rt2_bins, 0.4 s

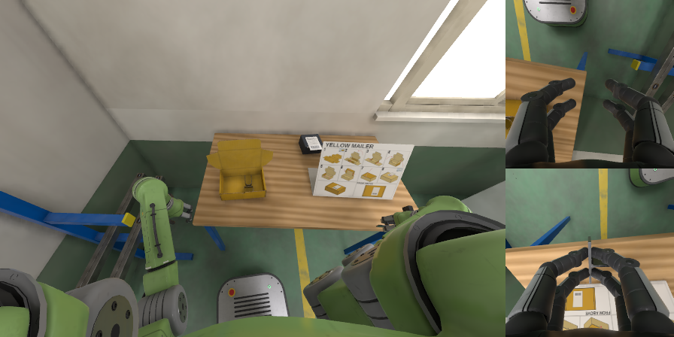R 269 -611 108, 15 -4 -99, 23 97 -1, 0, tips 18 -6 146, 18 7 146, -18 7 146, -18 -6 146. L 409 261 134, 7 0 -100, 0 100 0, 43, tips 19 30 146, 18 -29 146, -18 -30 146, -18 30 147. Base. Head -7 53. Camera 107 -8 825, 60 -8 -80, -12 -99 0

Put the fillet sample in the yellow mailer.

0 128 128 128 128 128 128 255 128 128 128 128 128 128 128 128 128 128 128 128 128 128 128 128 128 128 167 128 128 128 128 128 128 128 128 128 128 128 128 136 140 124 128 128
